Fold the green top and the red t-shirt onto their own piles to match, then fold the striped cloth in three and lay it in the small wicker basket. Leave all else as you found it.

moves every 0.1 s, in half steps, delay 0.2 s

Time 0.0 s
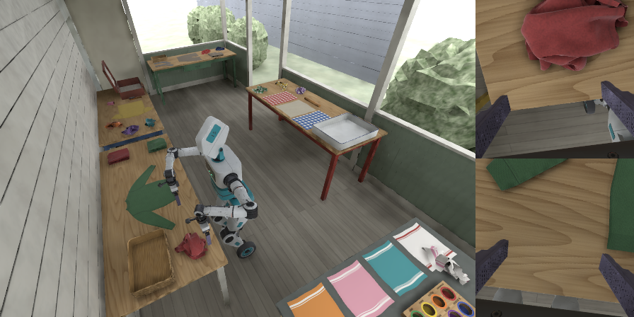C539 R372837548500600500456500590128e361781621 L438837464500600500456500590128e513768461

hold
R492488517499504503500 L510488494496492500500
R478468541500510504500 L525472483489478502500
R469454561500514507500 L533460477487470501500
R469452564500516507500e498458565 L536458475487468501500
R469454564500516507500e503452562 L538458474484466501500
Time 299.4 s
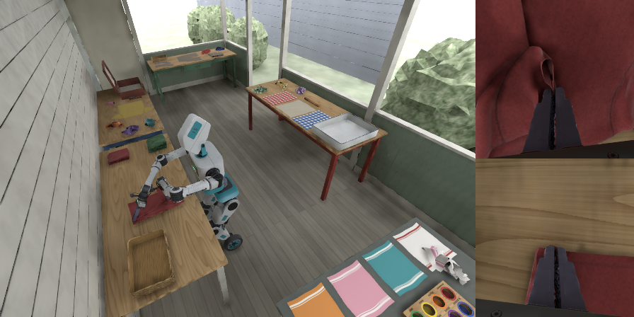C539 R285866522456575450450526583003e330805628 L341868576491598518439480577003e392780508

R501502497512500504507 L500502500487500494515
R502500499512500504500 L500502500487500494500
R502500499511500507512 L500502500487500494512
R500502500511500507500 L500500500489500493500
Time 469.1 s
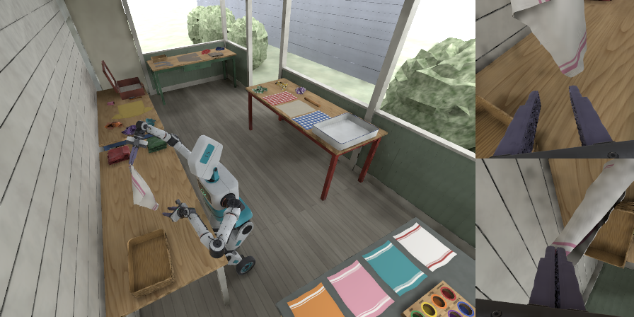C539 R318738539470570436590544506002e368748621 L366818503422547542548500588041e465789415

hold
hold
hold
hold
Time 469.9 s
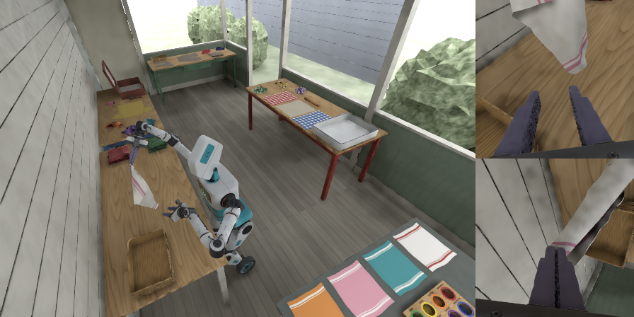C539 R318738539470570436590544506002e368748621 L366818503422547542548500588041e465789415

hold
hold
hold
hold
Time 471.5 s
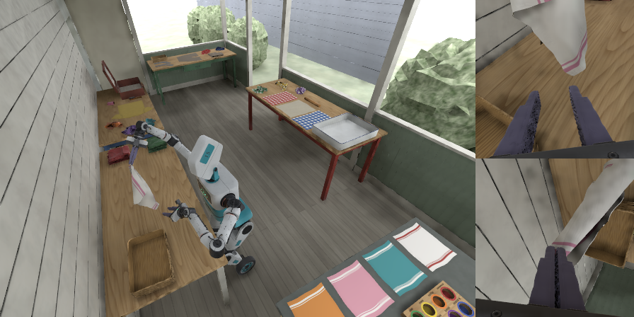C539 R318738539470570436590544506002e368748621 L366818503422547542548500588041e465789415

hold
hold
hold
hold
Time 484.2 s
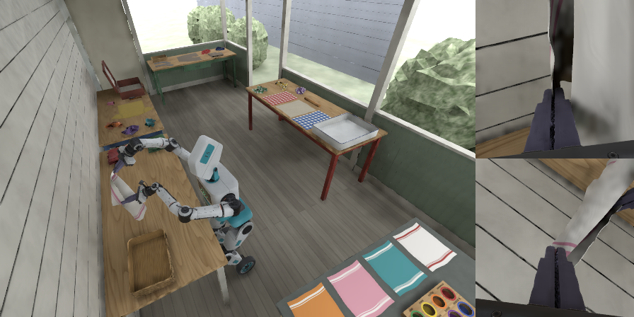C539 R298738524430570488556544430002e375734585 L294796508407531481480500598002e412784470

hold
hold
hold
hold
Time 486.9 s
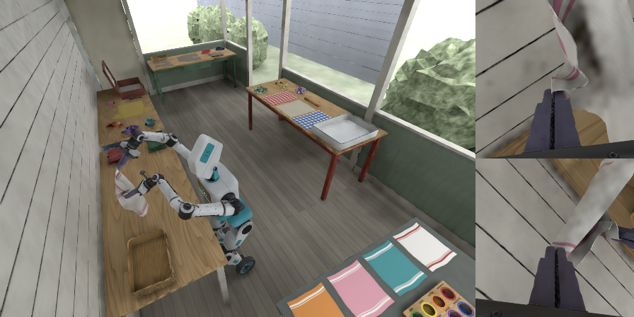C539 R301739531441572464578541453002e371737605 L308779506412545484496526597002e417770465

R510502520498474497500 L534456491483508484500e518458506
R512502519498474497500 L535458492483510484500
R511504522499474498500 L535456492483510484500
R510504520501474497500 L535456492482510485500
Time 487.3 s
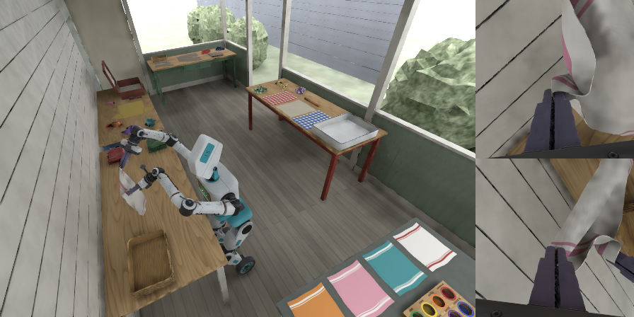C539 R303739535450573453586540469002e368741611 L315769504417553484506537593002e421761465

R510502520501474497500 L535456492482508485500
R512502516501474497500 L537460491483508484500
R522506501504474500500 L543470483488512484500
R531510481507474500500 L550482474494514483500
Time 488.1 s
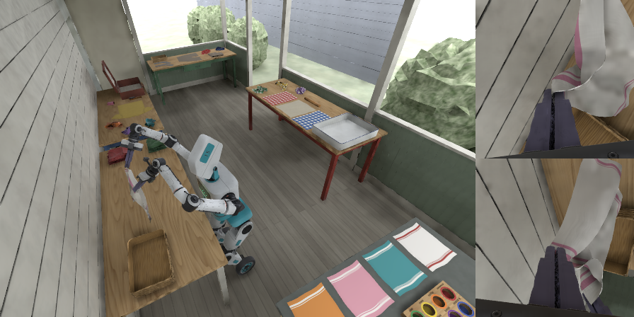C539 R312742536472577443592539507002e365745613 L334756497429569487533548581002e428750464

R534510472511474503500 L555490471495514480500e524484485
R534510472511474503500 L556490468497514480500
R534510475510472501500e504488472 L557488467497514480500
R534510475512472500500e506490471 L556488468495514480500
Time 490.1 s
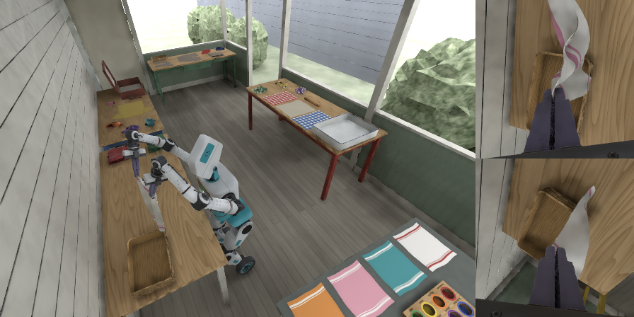C539 R332748520498588453571534561002e365741596 L367748479459591497571534561002e444739457

B486500494
B474500489
R505498504 B463501484
B454501480
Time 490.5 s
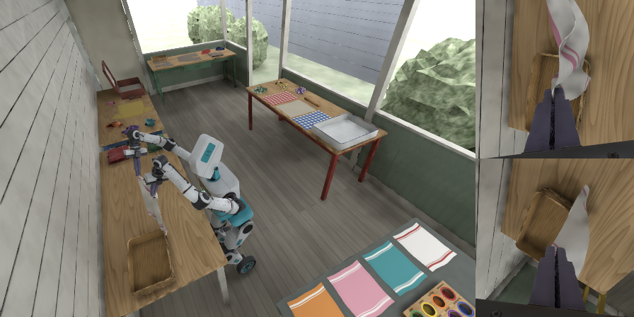C539 R334749524498588453572534560002e368741598 L369749481459591497572534560002e445739458

B447501477
B441501475
L501498502 B436502473
B434502471
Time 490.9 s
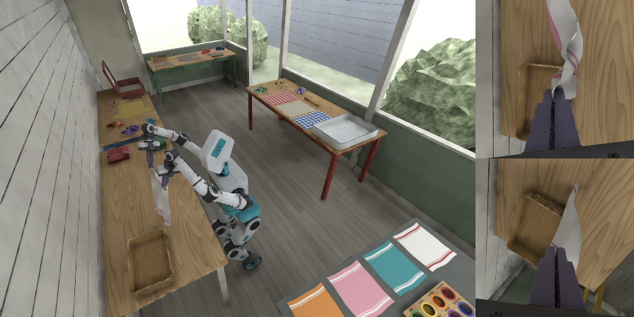C539 R351748543495588453576534556002e387741613 L383749499459591500576534556002e456739469

R501498502 B434502471
B435501472
B439501474
B444501476
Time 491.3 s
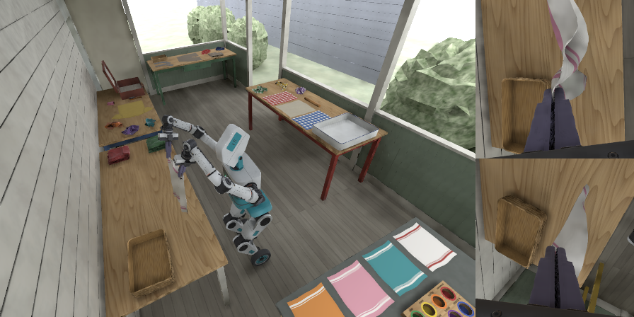C539 R376748568491588453580534549002e417741634 L405748521459591503580534549002e474739485

B451501479
R498502497502500499500 B460501482
R498502497 B470501487
B480500491
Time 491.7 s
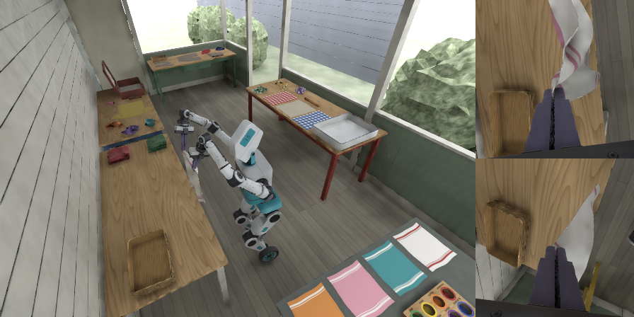C539 R399748586487588454583535543002e445741650 L424748537459591506583535543002e491739497

B491500496
L497502499
hold
hold
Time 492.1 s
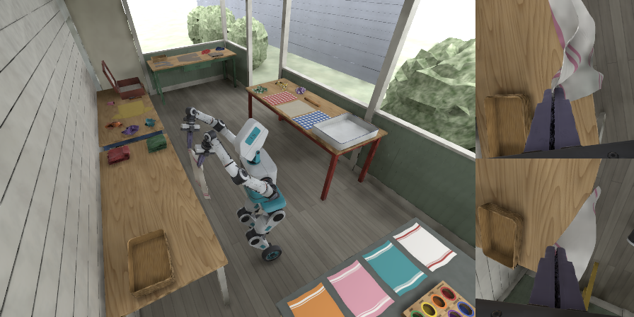C539 R405748591486588455584534541002e457741655 L429748542459591507584535541002e498739501

hold
hold
hold
hold
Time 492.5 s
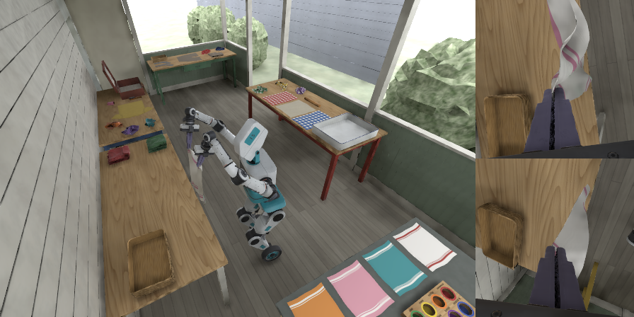C539 R405748591487588455584534542002e456741655 L429748541459591507584534541002e497739501

hold
hold
hold
hold
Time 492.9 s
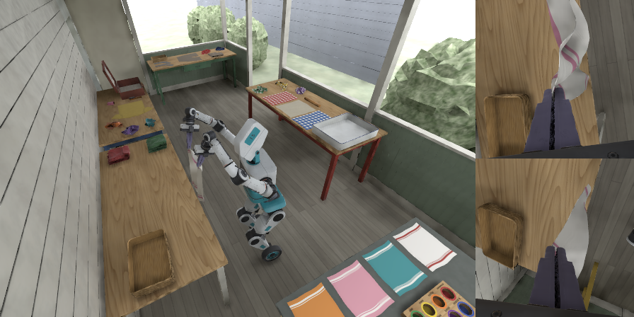C539 R405748591487588455584534542002e456741655 L429748541459591507584534541002e498739501

hold
R501532502502500499500 L501532502e504508472
R499566503501500497500 L503566501501500497500e504520449
R498580504500500496500 L502580499502500496500e497530445
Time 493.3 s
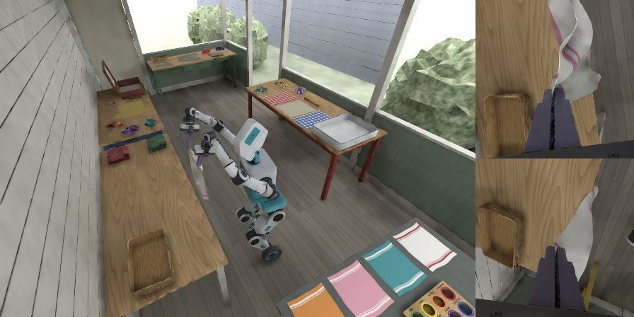C539 R405749591487588455584534542002e456741655 L429749542459591507584534541002e498739501

R500578504501500494500 L501580502504500495500e492534453
R502578503 L503578501503500493500e492534460
R500578504502500496500 L503578501
R499578506 L503578501502502496500
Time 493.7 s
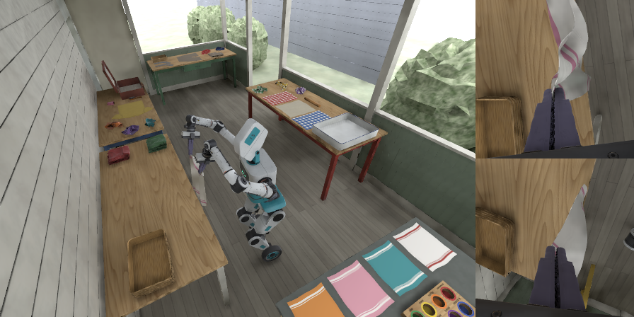C539 R405768592489589456585531542002e454750668 L430768542462592508585531542002e497746488

R500576504502500496500 L503578501502502496500
R502576503 L503576501502500496500
R500576504502500496500 L503576501e495530477
R498576504e499526522 L501576502501500497500e496528479
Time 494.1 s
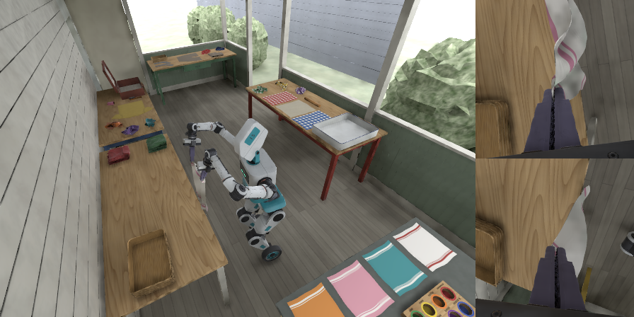C539 R405783592491590458586529542002e452756673 L430783542464593509586529542002e495753482

R495574503 L497574499501500497500e495530480
R495572503501500497500 L497572499502502496500e490538483
R495572503 L497572499e488544484
R495572503 L497572499501500497500
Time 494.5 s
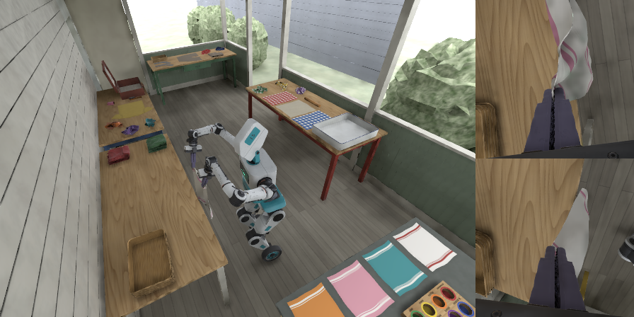C539 R404801593492591458587527542002e452764679 L430802542466593510586527543002e494762476

R496572505502500499500 L497572499
R496572505 L497572499
R495574503501500497500 L496572498502500499500
R497574502 L497572499
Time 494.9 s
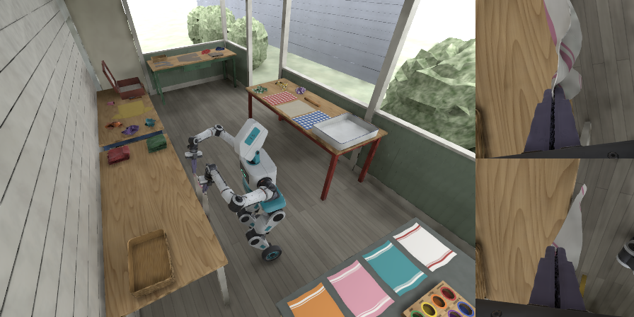C539 R404815594493591459587526543002e451769681 L429816542467594510587526543002e492768474

R497568502e495520503 L497568499501500497500
R497540502e498506501 L498542501
R498512501 L500512500
hold
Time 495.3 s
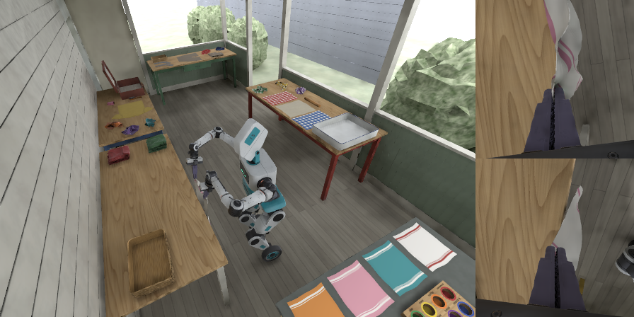C539 R403830594495591459587524543002e450775683 L428831542468594511587524543002e491776472

R500498500502500499500
R500500500
hold
L500500500
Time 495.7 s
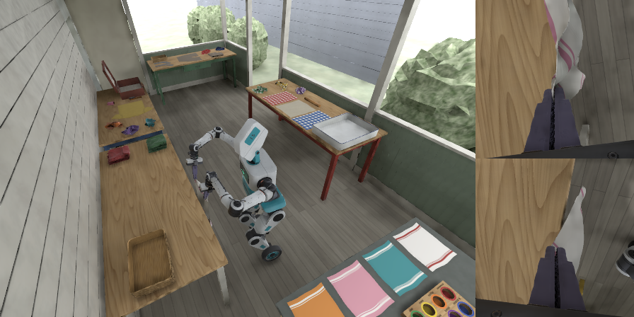C539 R403831594495591459587524543002e450775683 L429831542468594511587524543002e491777472

hold
hold
hold
hold
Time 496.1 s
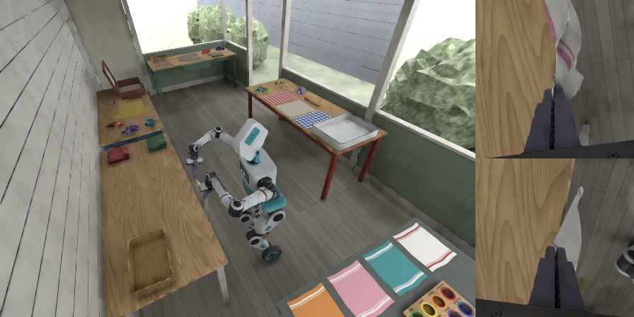C539 R403831594495591460587524543002e450775682 L429831542468594511587524543002e491777472

hold
hold
hold
hold
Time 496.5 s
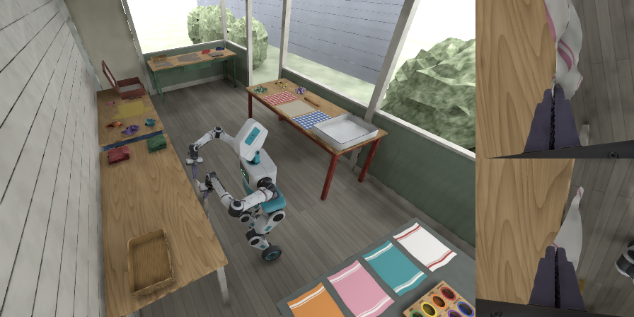C539 R403831594495591460587524543002e450775682 L429831542468594511587524543002e491777472

hold
hold
hold
hold
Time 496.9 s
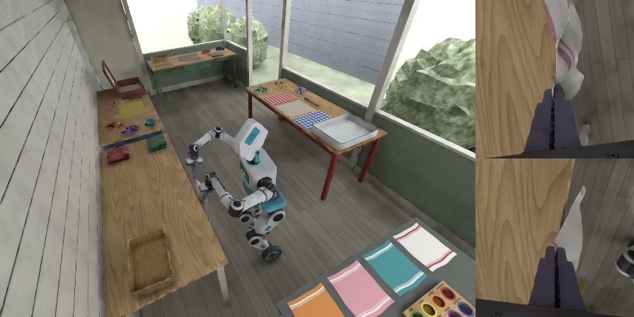C539 R403831594495591460587524543002e450775683 L429831542468594511587524543002e491777472

hold
hold
hold
hold
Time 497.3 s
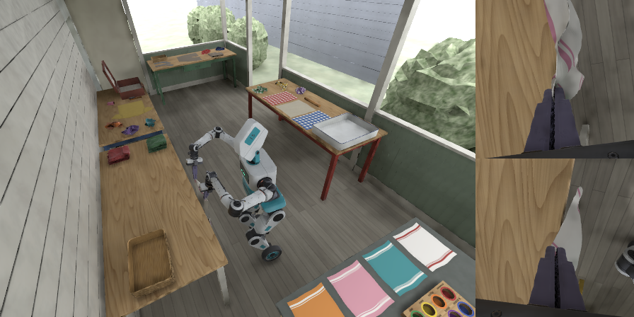C539 R403831594495591460587524543002e450775683 L429831542468594511587524543002e491777472

hold
hold
hold
hold
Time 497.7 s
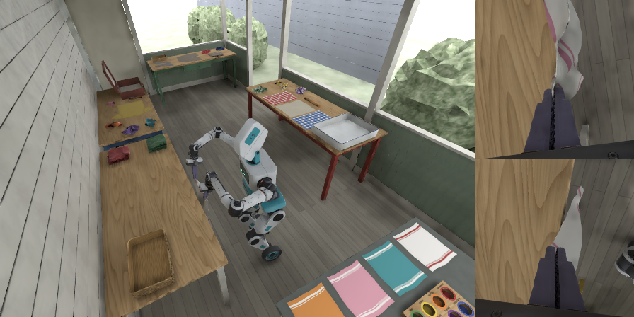C539 R403831594495591460587524543002e450775682 L429831542468594511587524543002e491777472

hold
hold
R490518499501502506500 L492518498494498501500
R482538497505502511500 L482538494488496503500
R477548497506504513500 L478546495485496502500e480502524
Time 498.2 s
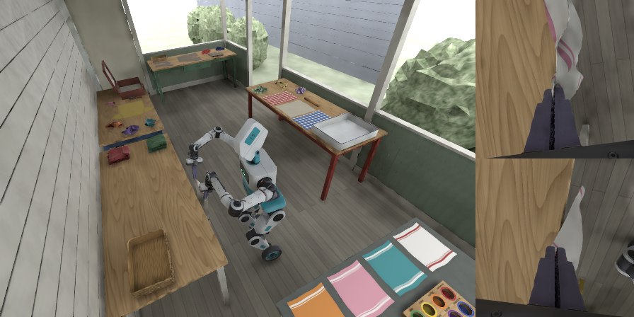C539 R402831594494591460587525543002e450775683 L428831542468594510587525543002e490777473

R477546497506504513500 L480544494485496502500e479500527
R479544496506504513500 L481542493483496503500
R479544496506504513500 L481544493483496503500
R479544496504504514500 L480544494485496502500
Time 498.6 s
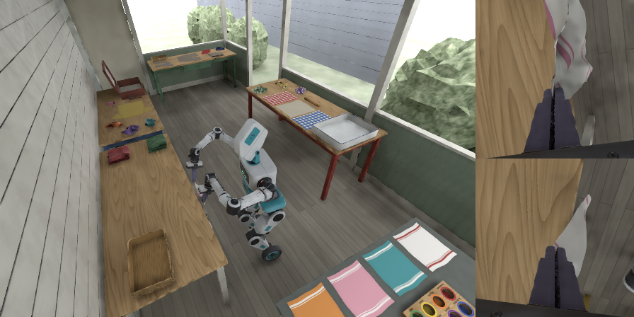C539 R398840594486592463586530542002e449776682 L424840541467594500585530543002e487778477

R476544496504502514500 L480544494485498502500
R469538491501502513500 L469538488487498506500
R460532485497502511500 L461532482492498510500
R455530481495500510500 L457530480496500512500
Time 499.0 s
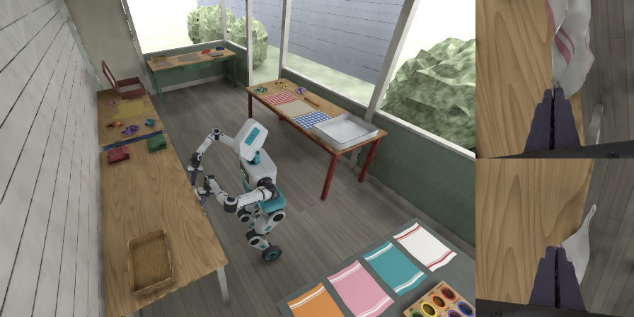C539 R393851593475591467583538541002e446779679 L419851539465593487583537541002e481781484

R454530479494500513500e485510479 L454530479496502512500
R454530479494500513500 L455530481496502512500
R454528479495500510500 L454528479494500513500
R455520481495500508500 L456520478495500510500e495506508
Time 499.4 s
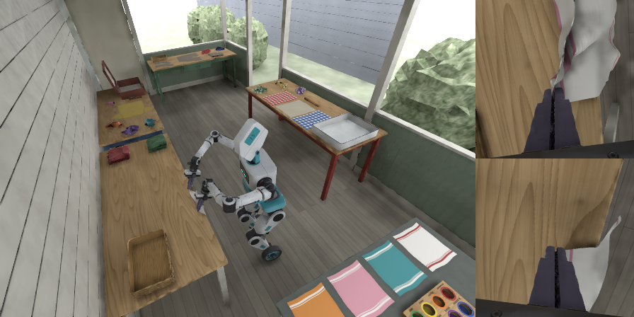C539 R383857589467587464579546539002e443782675 L410857534458589483580546539002e480785485

R457508480495500508500 L457510480497500507500e493504511
R457504480497500507500 L457502480499500506500
R456506478499500506500 L459506478499500506500
R458506477497502507500 L456506478497500507500
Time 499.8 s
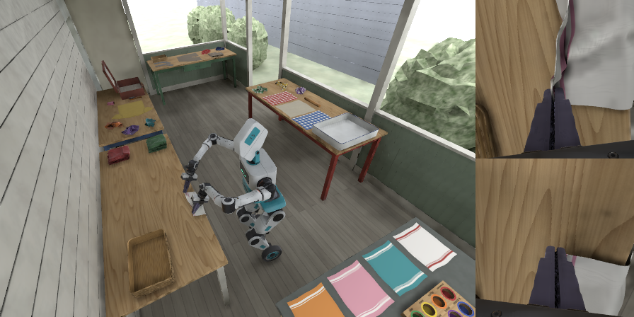C539 R373861584462584462577552538002e440785669 L400861530452586480577552538002e479787486

R459504478497502507500 L456506478496500505500
R457504480497500507500 L457504480497500507500
R456506478 L459504478497500507500
R457506480496500505500 L459506478497500507500
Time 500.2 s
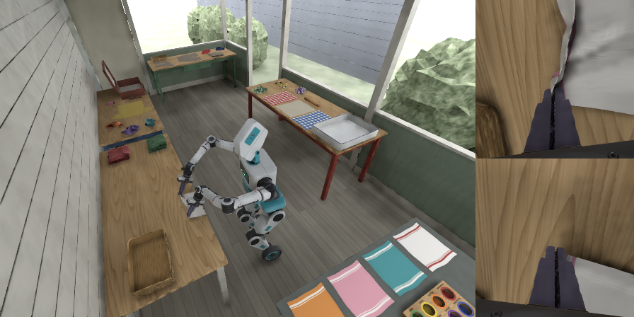C539 R365862580459582461575555537002e437787664 L392862526450584479575554537002e478789488

R461506482497500507500 L460506480
R475504490 L474504488498500504500
R491500494
hold
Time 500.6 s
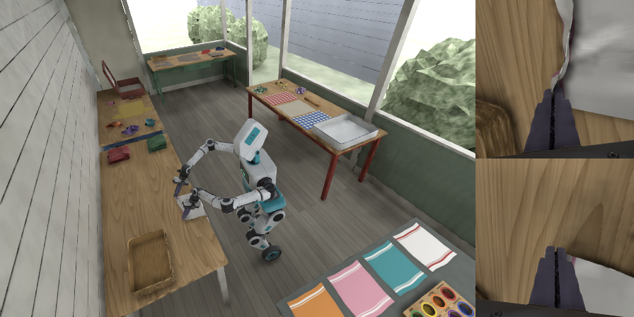C539 R355864575456580459573558536002e434791656 L382864521447581477573558536002e476793491

hold
hold
hold
hold
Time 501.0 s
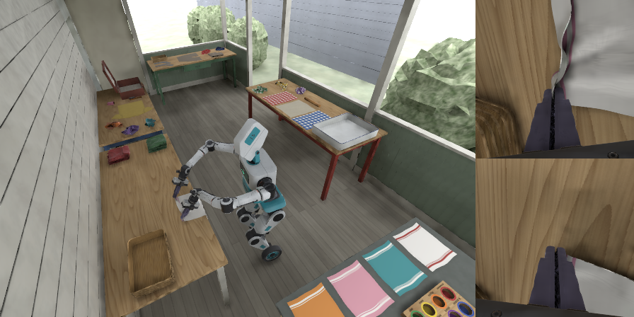C539 R355864575456580459572559536002e434791656 L382864521446581477572559536002e476793491

hold
hold
hold
hold
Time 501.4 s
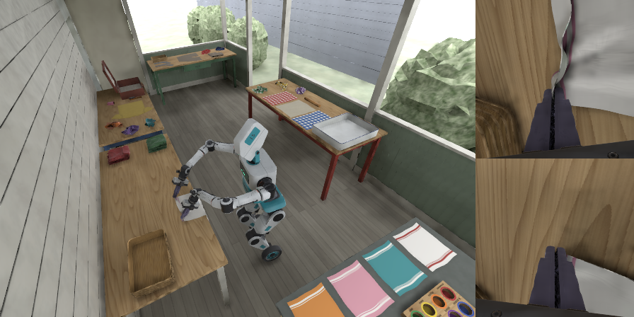C539 R355864575456580459572559536002e434791656 L382864521446581477573559536002e476793491

hold
hold
hold
hold
hold
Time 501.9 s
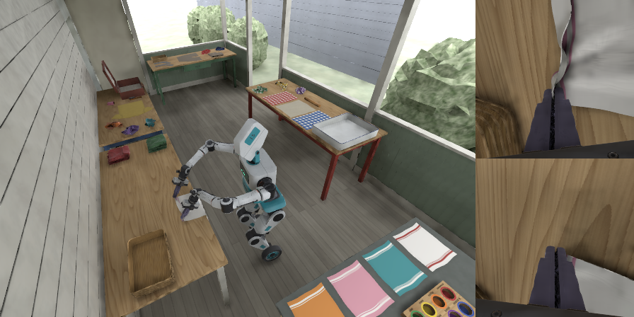C539 R355864575456580459572559536002e434791656 L382864521446581477573559536002e476793491

B501500500
B507500500
B519500500
B532500500
B544500500
B552500500
